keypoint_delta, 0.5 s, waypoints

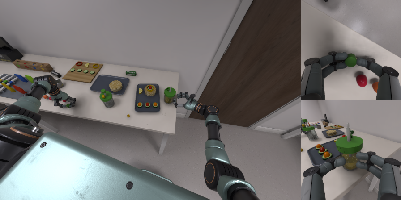R 170 609 480, -70 24 67, 69 0 72, 22, tips 0 -20 129, 12 19 130, -12 19 130. L -574 680 456, 0 100 0, -97 0 -25, 18, tips 0 19 129, 12 -15 130, -12 -15 130. Base. Head 20 53. Camera 684, 0 80 60, 100 0 0

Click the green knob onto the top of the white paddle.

R500500500503500503496500497t500500500i500500500m500500500 L500468502516500503487500496t500496498i500504498m500505498 B500500500 E500500
